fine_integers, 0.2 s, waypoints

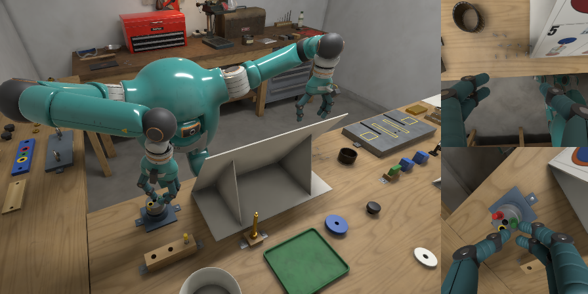R 472 -137 100, -9 -15 -98, 46 87 -17, 8, tips 0 -15 144, 12 13 146, -12 9 145. L 338 425 159, -1 -1 -100, 0 -100 1, 74, tips 0 46 145, 12 -45 146, -12 -45 146. Base. Camera 930 -119 603, -74 25 -62, 33 94 -1
47188,-13657,9991,-7355,-29937,2605,840,0,-1451,14446,1151,1332,14615,-1151,866,14483,33765,42463,15879,31339,9,-137,7390,0,4613,14534,1151,-4488,14648,-1152,-4488,14647,0,0,0

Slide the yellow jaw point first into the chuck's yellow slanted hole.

49566,-12710,11313,-7046,-30116,2113,1901,0,-1860,14504,1152,1851,14670,-1152,1647,14582,33760,42474,15874,31337,8,-135,7396,0,4588,14487,1151,-4512,14644,-1151,-4513,14644,-21,23,0
